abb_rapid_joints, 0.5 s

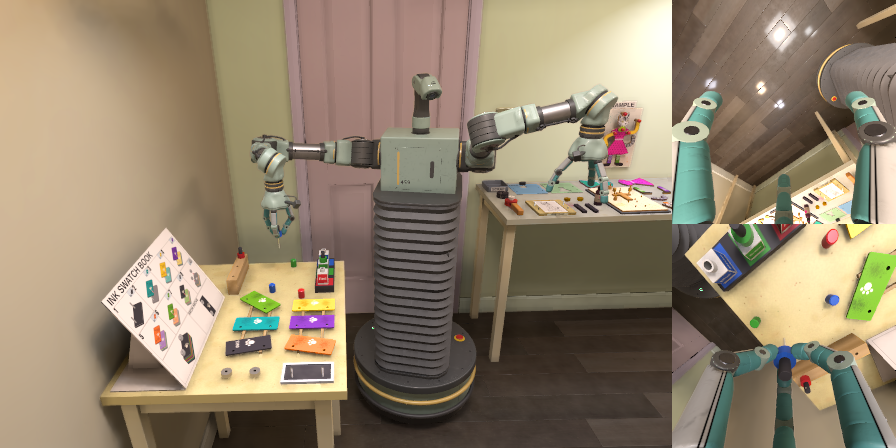R joints 110 73 -103 108 -121 115 -134, 418 -429 161, 1 0 -100, 64 -76 1, 19, tips 0 -16 145, 15 9 146, -16 10 145. L joints 115 -6 75 98 16 129 126, 361 476 336, 0 0 -100, 0 -100 0, 142, tips 0 82 147, 71 -41 147, -71 -41 147. Torso joints 312. Base. Camera 1708 129 777, -89 -25 -39, -25 97 -4
T_ROB_R: MoveAbsJ [110.0,73.3,-102.9,108.0,-121.4,115.0,-134.0], vmax, fine, tool0;
T_ROB_R: g_MoveTo 18.8;
T_ROB_R: Set_thumb [0.0,-15.9,145.4];
T_ROB_R: Set_index [15.2,8.7,145.7];
T_ROB_R: Set_middle [-16.0,9.7,145.4];
T_ROB_L: MoveAbsJ [115.2,-5.9,75.0,97.6,16.1,128.7,125.6], vmax, fine, tool0;
T_ROB_L: g_MoveTo 142.1;
T_ROB_L: Set_thumb [0.0,82.0,146.6];
T_ROB_L: Set_index [71.1,-41.1,146.5];
T_ROB_L: Set_middle [-71.1,-41.0,146.5];
Set_torso [312.2];
Set_base [0.0,0.0,0.0];

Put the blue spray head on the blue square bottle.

T_ROB_R: MoveAbsJ [112.0,68.1,-106.2,129.8,-114.9,106.9,-166.6], vmax, fine, tool0;
T_ROB_R: g_MoveTo 4.3;
T_ROB_R: Set_thumb [0.0,1.8,135.5];
T_ROB_R: Set_index [-8.3,-4.9,130.3];
T_ROB_R: Set_middle [7.0,-4.2,130.3];
T_ROB_L: MoveAbsJ [115.4,-5.8,75.0,97.3,15.8,128.8,125.7], vmax, fine, tool0;
Set_torso [310.1];
